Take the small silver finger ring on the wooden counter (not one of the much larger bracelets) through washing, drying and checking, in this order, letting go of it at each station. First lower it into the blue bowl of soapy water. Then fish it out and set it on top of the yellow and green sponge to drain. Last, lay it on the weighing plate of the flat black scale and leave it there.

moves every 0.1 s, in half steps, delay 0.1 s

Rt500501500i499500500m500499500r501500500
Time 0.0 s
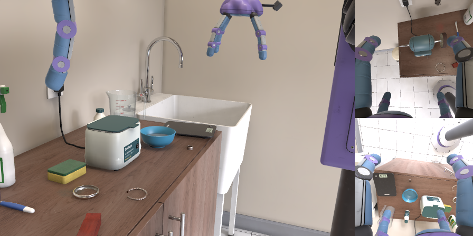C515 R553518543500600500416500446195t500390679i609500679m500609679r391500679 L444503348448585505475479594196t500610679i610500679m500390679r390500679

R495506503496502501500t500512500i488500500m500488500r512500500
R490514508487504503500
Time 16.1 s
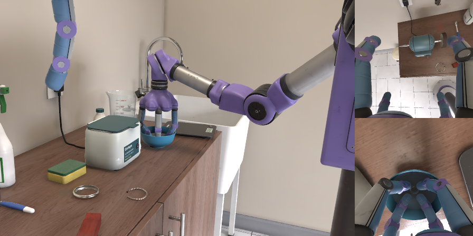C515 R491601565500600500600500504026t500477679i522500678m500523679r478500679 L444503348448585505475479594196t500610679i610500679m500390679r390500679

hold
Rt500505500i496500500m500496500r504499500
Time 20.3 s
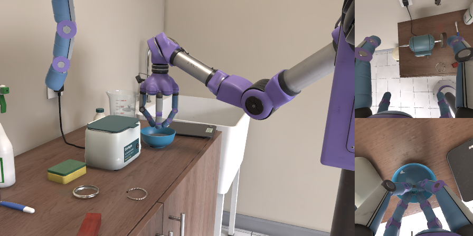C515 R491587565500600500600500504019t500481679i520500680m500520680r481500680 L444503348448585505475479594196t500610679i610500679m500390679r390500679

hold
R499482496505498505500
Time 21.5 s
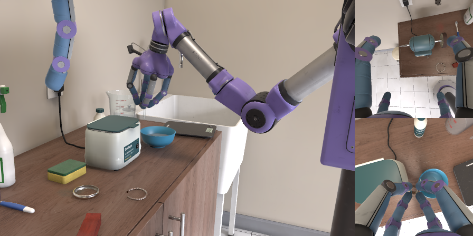C515 R477564546476596516596521521019t500481679i520500680m500520680r481500680 L444503348448585505475479594196t500610679i610500679m500390679r390500679

R426500413500484500500
R427500414500484500500
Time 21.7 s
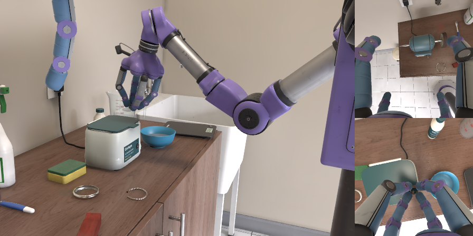C515 R469564537476596514594520527019t500481679i520500680m500520680r481500680 L444503348448585505475479594196t500610679i610500679m500390679r390500679

R428500412500482500500
R426500411500482500500
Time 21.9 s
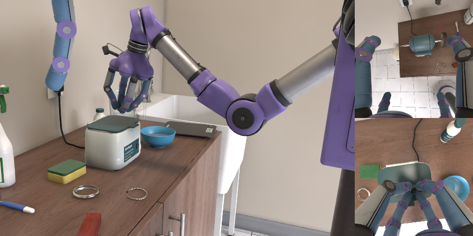C515 R463564530475596513593520531019t500481679i520500680m500520680r481500680 L444503348448585505475479594196t500610679i610500679m500390679r390500679

R428500412500484500500
R427500414500484500500
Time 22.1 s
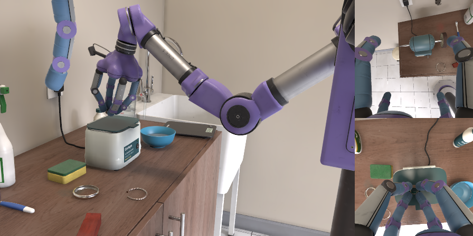C515 R453564518475596511590519538019t500481679i520500680m500520680r481500680 L444503348448585505475479594196t500610679i610500679m500390679r390500679

R429500414500484502500
R434508421500482502500
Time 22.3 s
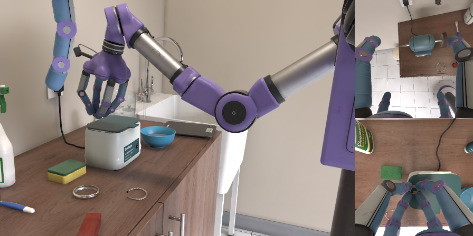C515 R446564509475596510588519543019t500481679i520500680m500520680r481500680 L444503348448585505475479594196t500610679i610500679m500390679r390500679

R440522429500482500500
R455544447498486500500
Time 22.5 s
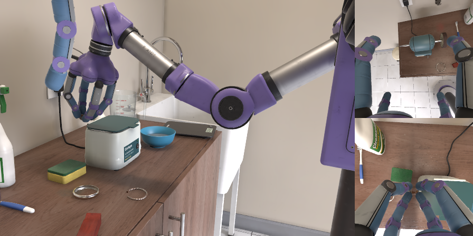C515 R438565500474596508585519549019t500481679i520500680m500520680r481500680 L444503348448585505475479594196t500610679i610500679m500390679r390500679

R470564462498490500500
R482576479498492500500
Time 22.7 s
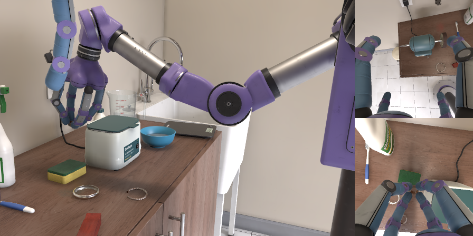C515 R433569494475597506582518554019t500481679i520500680m500520680r481500680 L444503348448585505475479594196t500610679i610500679m500390679r390500679

R487578487498494500500
R492566492498494500500
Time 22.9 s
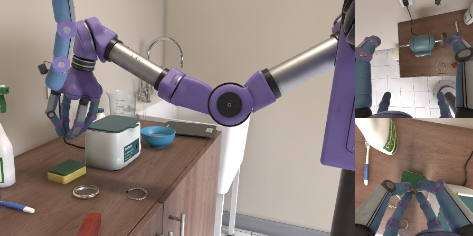C515 R431576491476597505581517556019t500481679i520500680m500520680r481500680 L444503348448585505475479594196t500610679i610500679m500390679r390500679

R495550495500496500500
R498526500
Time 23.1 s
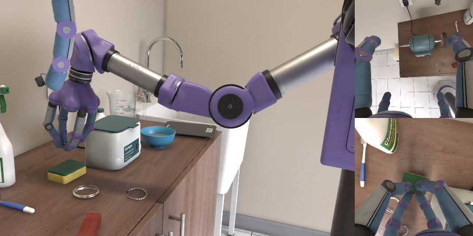C515 R430584490476597504580517558019t500481679i520500680m500520680r481500680 L444503348448585505475479594196t500610679i610500679m500390679r390500679

R502510500500500500500
R502500502
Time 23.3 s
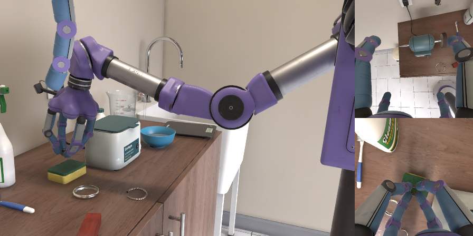C515 R429587489477597504579517558019t500481679i520500680m500520680r481500680 L444503348448585505475479594196t500610679i610500679m500390679r390500679

hold
hold
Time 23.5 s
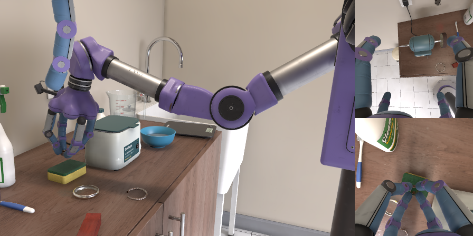C515 R429587489477597504579517558019t500481679i520500680m500520680r481500680 L444503348448585505475479594196t500610679i610500679m500390679r390500679

R500510500
R502520500
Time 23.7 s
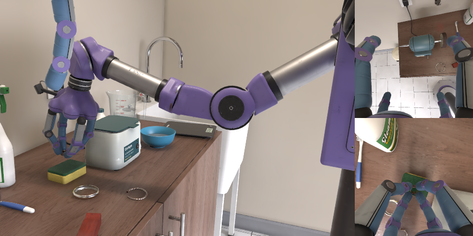C515 R429587490477597504579517558019t500481679i520500680m500520680r481500680 L444503348448585505475479594196t500610679i610500679m500390679r390500679

R502526500
R502524500
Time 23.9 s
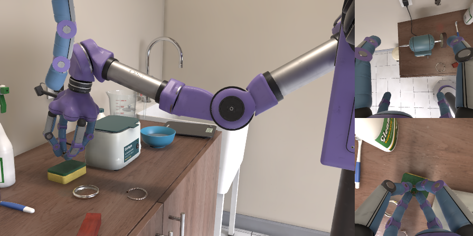C515 R430589490477597504579517558019t500481679i520500680m500520680r481500680 L444503348448585505475479594196t500610679i610500679m500390679r390500679

R502524498
R502522498
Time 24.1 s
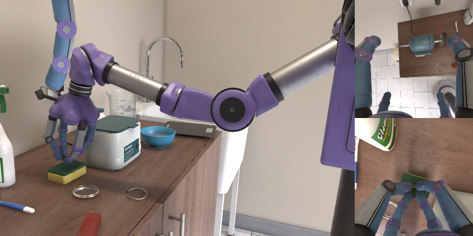C515 R430592490477597504579517558019t500481679i520500680m500520680r481500680 L444503348448585505475479594196t500610679i610500679m500390679r390500679

R502514500
hold
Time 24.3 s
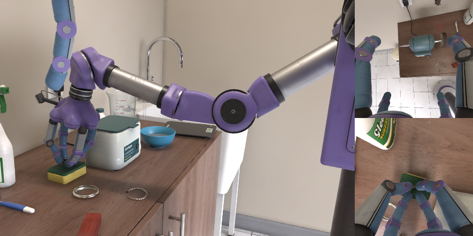C515 R430594489477597504579517558019t500481679i520500680m500520680r481500680 L444503348448585505475479594196t500610679i610500679m500390679r390500679

R500500500
hold
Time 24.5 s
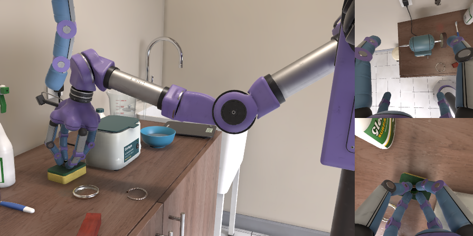C515 R430595490477597504579517558019t500481679i520500680m500520680r481500680 L444503348448585505475479594196t500610679i610500679m500390679r390500679

Rt500503499i497500499m500496498r504500498
R500498500t500501500i499500500m500499500r501500500
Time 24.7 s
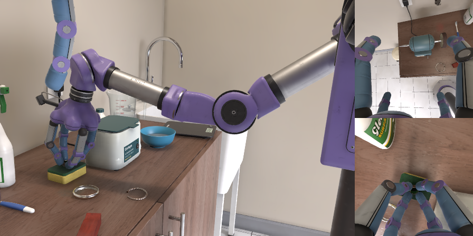C515 R430595490476597504579517558019t500481679i520500680m500520680r481500680 L444503348448585505475479594196t500610679i610500679m500390679r390500679

Rt500499500i501500500m500501500r499500500
R500496500t500497500i503500500m500503500r497500500
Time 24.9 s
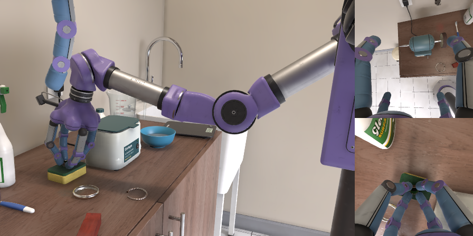C515 R430595490476597504579517558020t500481680i520500680m500521680r480500680 L444503348448585505475479594196t500610679i610500679m500390679r390500679

R500494500t500495499i505500499m500505499r495500499
R500492500t500484499i516500499m500515499r484500499
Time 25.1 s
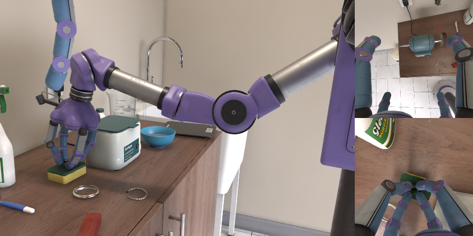C515 R430595490476597504579517558022t500480680i521500680m500522681r479500680 L444503348448585505475479594196t500610679i610500679m500390679r390500679

R500490500t500486499i513500499m500513499r486500499
R498484500t500490500
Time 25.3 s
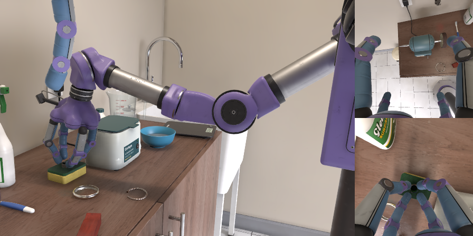C515 R430594490476597504579517558027t500477679i523500679m500524680r477500680 L444503348448585505475479594196t500610679i610500679m500390679r390500679

R492476500m500503500r496500500
R481476504
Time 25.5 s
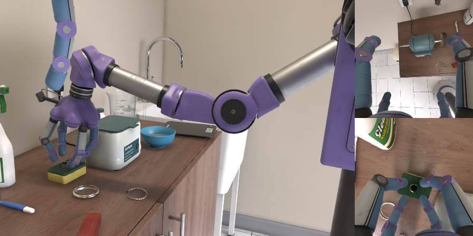C515 R430592490476597504579517558049t500465679i534500679m500534679r466500679 L444503348448585505475479594196t500610679i610500679m500390679r390500679

R472484506
R470490505
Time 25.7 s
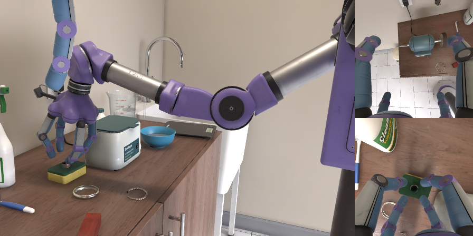C515 R428589490476597504579517558050t500465679i535500679m500535679r465500679 L444503348448585505475479594196t500610679i610500679m500390679r390500679

R475492502
R485496503
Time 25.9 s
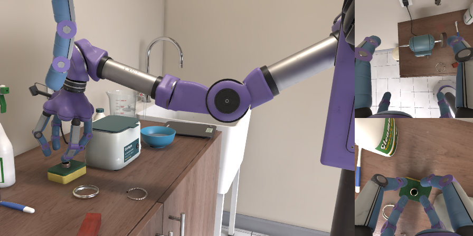C515 R425588490477597504580517558050t500465679i535500679m500535679r465500679 L444503348448585505475479594196t500610679i610500679m500390679r390500679

hold
hold
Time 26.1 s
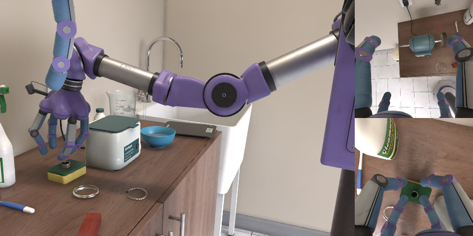C515 R423588491477597504580517558050t500465679i535500679m500535679r465500679 L444503348448585505475479594196t500610679i610500679m500390679r390500679

hold
R502508498
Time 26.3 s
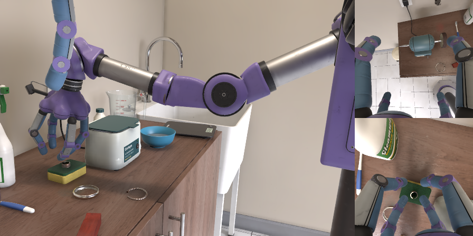C515 R423588491477597504579517558050t500465679i535500679m500535679r465500679 L444503348448585505475479594196t500610679i610500679m500390679r390500679

R506518499
R506524499
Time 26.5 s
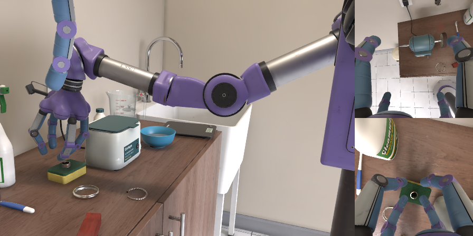C515 R423588491476597504579517558050t500465679i535500679m500535679r465500679 L444503348448585505475479594196t500610679i610500679m500390679r390500679

R502524498
R500522500
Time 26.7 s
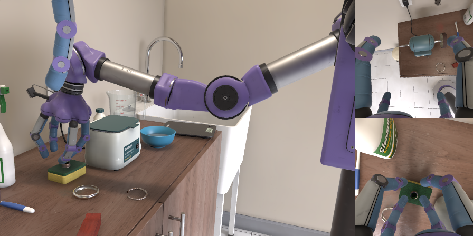C515 R424591491477597504579517558050t500465679i535500679m500535679r465500679 L444503348448585505475479594196t500610679i610500679m500390679r390500679

R500518500
R500512500
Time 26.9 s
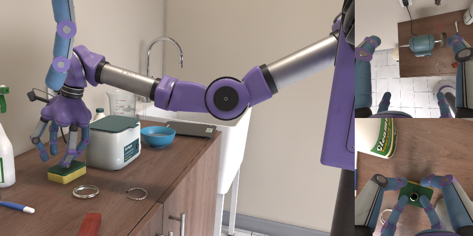C515 R424593491477597504579517558050t500465679i535500679m500535679r465500679 L444503348448585505475479594196t500610679i610500679m500390679r390500679

hold
hold
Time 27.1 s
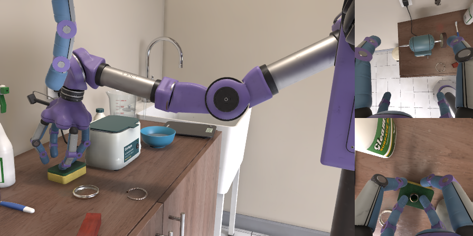C515 R424595490477597504579517558050t500465679i535500679m500535679r465500679 L444503348448585505475479594196t500610679i610500679m500390679r390500679

hold
R504500499t500513500i489500500m500487500r512500500
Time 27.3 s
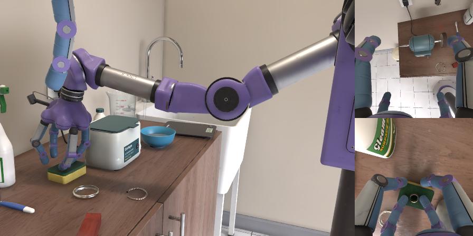C515 R424595491476597504579517558050t500465679i535500679m500535679r465500679 L444503348448585505475479594196t500610679i610500679m500390679r390500679

R509502498
Rt500513499i488500500m500487499r513500499
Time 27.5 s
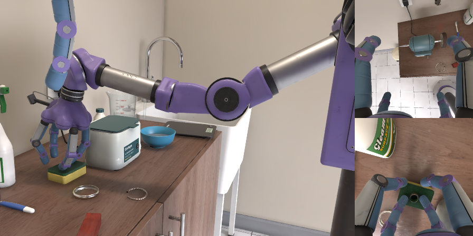C515 R424595490476597504579517558047t500467679i534500679m500533680r466500679 L444503348448585505475479594196t500610679i610500679m500390679r390500679

Rt500506499i494500500m500498499r501500499
R500500500i495500500
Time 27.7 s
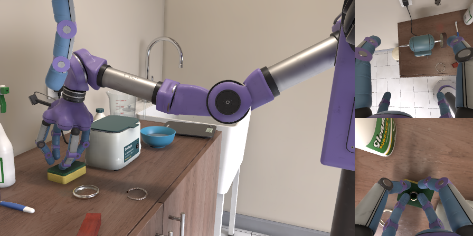C515 R425595490476597504579517558029t500477679i525500679m501526680r473498680 L444503348448585505475479594196t500610679i610500679m500390679r390500679

Rt500501499i497500498m498493497r507502497
Rt500503498i496500497m498490496r510502496
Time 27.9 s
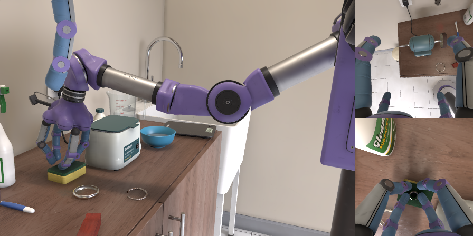C515 R425595490476597504579517558027t500480679i523500679m502526680r472498680 L444503348448585505475479594196t500610679i610500679m500390679r390500679

Ri497500497
hold
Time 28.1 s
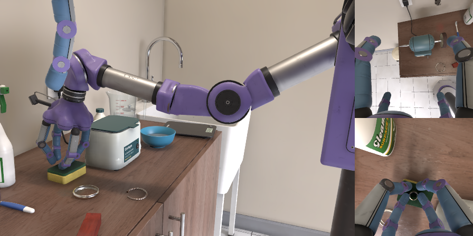C515 R425595490476597504579517558025t500480678i521500678m502525679r473498679 L444503348448585505475479594196t500610679i610500679m500390679r390500679

Rr508503497
hold
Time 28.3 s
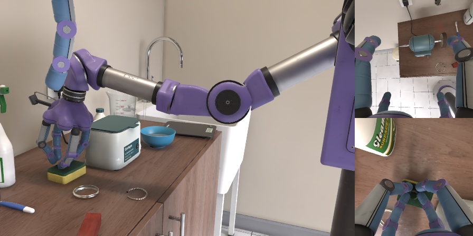C515 R425595490476597504579517558021t500482677i519500676m504523679r475497679 L444503348448585505475479594196t500610679i610500679m500390679r390500679

hold
hold
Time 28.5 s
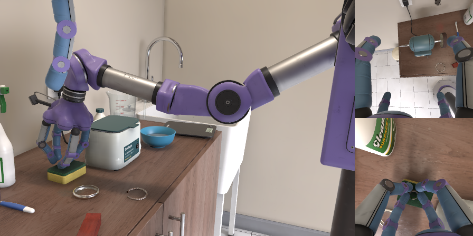C515 R425595490476597504579517558020t500482677i519500676m504522679r476496679 L444503348448585505475479594196t500610679i610500679m500390679r390500679

hold
hold
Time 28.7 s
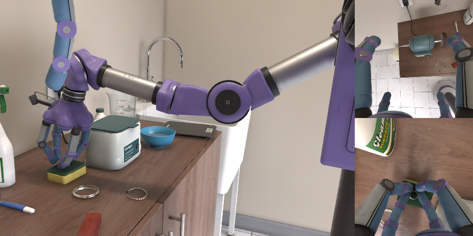C515 R425595490476597504579517558020t500483677i519500676m504522679r476496679 L444503348448585505475479594196t500610679i610500679m500390679r390500679

hold
hold
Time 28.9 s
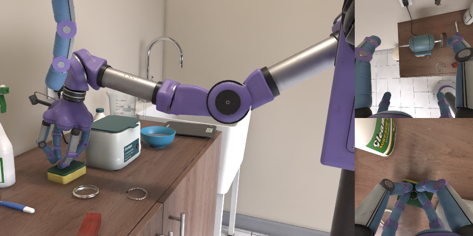C515 R425595490476597504579517558020t500483677i519500676m504522679r476496679 L444503348448585505475479594196t500610679i610500679m500390679r390500679

hold
R500482500
